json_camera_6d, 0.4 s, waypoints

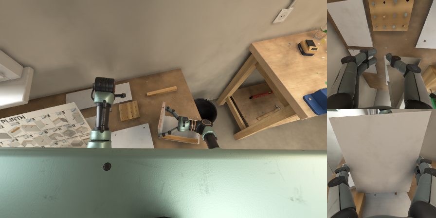R -4 67 759, -99 -15 7, 16 -89 42, 126, tips 0 -81 142, 12 81 142, -12 81 143. L -301 -29 765, -28 27 92, 12 96 -25, 19, tips 0 19 146, 12 -18 146, -12 -18 146. Base. Camera 830, 0 -42 -91
{"right": {"position": [-0.004, 0.067, 0.759], "rotation": [-0.003, -0.421, -0.907, 0.164, -0.895, 0.415], "gripper": 0.126, "thumb": [0.000, -0.081, 0.142], "index": [0.012, 0.081, 0.142], "middle": [-0.012, 0.081, 0.143]}, "left": {"position": [-0.301, -0.029, 0.765], "rotation": [0.952, -0.045, 0.304, 0.124, 0.961, -0.246], "gripper": 0.019, "thumb": [0.000, 0.019, 0.146], "index": [0.012, -0.018, 0.146], "middle": [-0.012, -0.018, 0.146]}, "base": [0.000, 0.000, 0.000]}

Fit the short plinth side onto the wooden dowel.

{"right": {"position": [-0.004, 0.068, 0.760], "rotation": [-0.003, -0.421, -0.907, 0.164, -0.895, 0.415], "gripper": 0.126, "thumb": [0.000, -0.041, 0.151], "index": [0.012, 0.048, 0.151], "middle": [-0.012, 0.051, 0.152]}, "left": {"position": [-0.301, -0.029, 0.765], "rotation": [0.952, -0.045, 0.304, 0.124, 0.961, -0.246], "gripper": 0.020, "thumb": [0.000, 0.019, 0.145], "index": [0.012, -0.018, 0.146], "middle": [-0.012, -0.018, 0.146]}, "base": [0.000, 0.000, 0.000]}
